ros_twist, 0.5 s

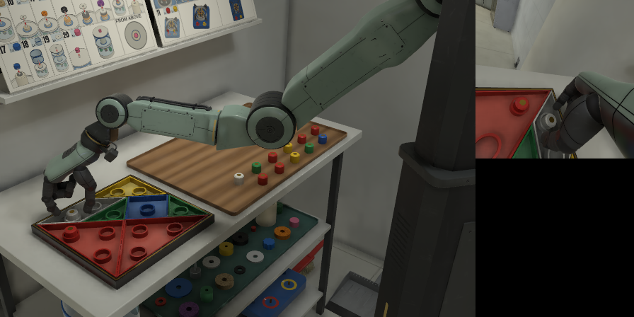R 316 705 43, 0 0 -100, 7 100 0, 30, tips 19 22 148, 19 91 150, 8 52 88, -13 49 79. Base. Camera -735 565 718, 85 -21 -48, -23 -97 1

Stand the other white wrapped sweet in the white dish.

twist: {linear: {x: 0.035, y: -0.169, z: 0.046}, angular: {x: 0.01, y: 0.00, z: 0.11}}
gripper: {position: 0.030}
thumb: {thumb_x: 0.000, thumb_y: 0.000, thumb_z: 0.000}
index: {index_x: 0.000, index_y: 0.000, index_z: 0.000}
middle: {middle_x: 0.000, middle_y: 0.000, middle_z: 0.000}
ring: {ring_x: 0.000, ring_y: 0.000, ring_z: 0.000}
cmd_vel: {linear: {x: 0.000, y: 0.000}, angular: {z: 0.000}}
